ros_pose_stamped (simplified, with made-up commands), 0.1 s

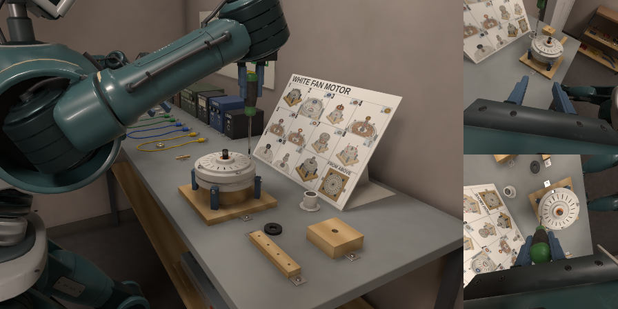R 479 -17 272, 1 0 -100, -99 14 -1, 29. L 325 230 193, 33 -77 -55, -92 -40 1, 48. Base. Camera 50 -731 436, 44 82 -36, 88 -47 0
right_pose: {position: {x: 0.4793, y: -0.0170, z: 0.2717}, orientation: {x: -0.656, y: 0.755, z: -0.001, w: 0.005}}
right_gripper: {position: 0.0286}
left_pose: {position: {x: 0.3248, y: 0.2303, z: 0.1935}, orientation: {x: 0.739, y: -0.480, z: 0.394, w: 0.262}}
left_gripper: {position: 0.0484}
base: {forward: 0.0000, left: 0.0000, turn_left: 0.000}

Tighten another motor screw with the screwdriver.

right_pose: {position: {x: 0.4807, y: -0.0166, z: 0.2707}, orientation: {x: -0.826, y: 0.563, z: 0.000, w: 0.005}}
right_gripper: {position: 0.0012}
left_pose: {position: {x: 0.3247, y: 0.2302, z: 0.1935}, orientation: {x: 0.739, y: -0.480, z: 0.394, w: 0.262}}
base: {forward: 0.0000, left: 0.0003, turn_left: 0.000}
